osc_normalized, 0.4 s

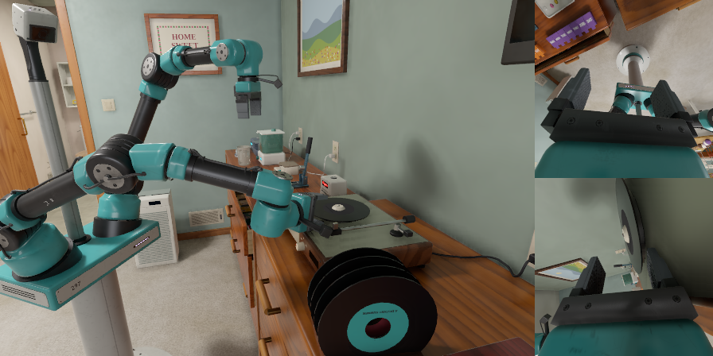R 861 84 120, 45 87 -21, -9 -19 -98, 66. L 590 258 370, 0 0 -100, 0 -100 0, 94. Camera 1009 -700 461, -34 89 -30, 94 34 -3

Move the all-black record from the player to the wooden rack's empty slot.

[0.042, 0.075, 0.011, 0.000, 0.000, 0.000, -0.40, 0.000, 0.000, 0.000, 0.000, 0.000, 0.000, -1.00]
